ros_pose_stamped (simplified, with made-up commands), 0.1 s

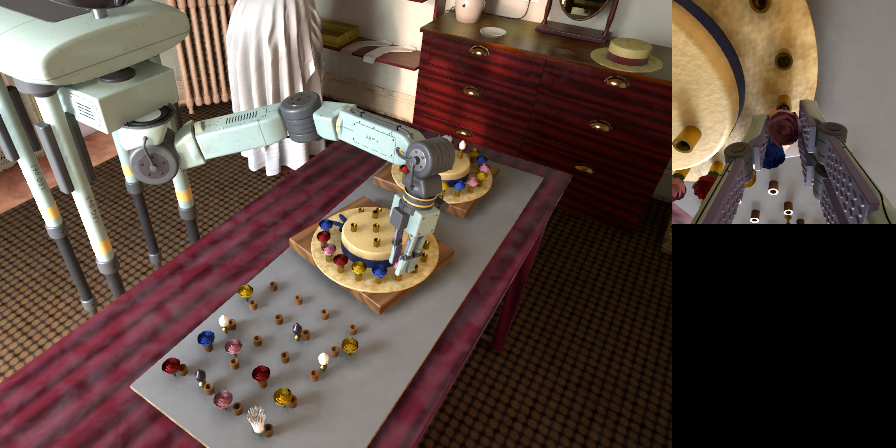R 828 119 910, -7 -15 -99, 92 -40 0, 24. Base. Camera 1152 -604 1639, -44 64 -63, 82 57 1
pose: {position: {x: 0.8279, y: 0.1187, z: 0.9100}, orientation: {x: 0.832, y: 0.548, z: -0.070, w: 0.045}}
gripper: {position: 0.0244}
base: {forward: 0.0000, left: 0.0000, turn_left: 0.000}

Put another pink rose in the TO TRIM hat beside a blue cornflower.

pose: {position: {x: 0.8273, y: 0.1196, z: 0.9030}, orientation: {x: 0.832, y: 0.548, z: -0.071, w: 0.045}}
gripper: {position: 0.0208}
base: {forward: -0.0001, left: -0.0001, turn_left: 0.000}
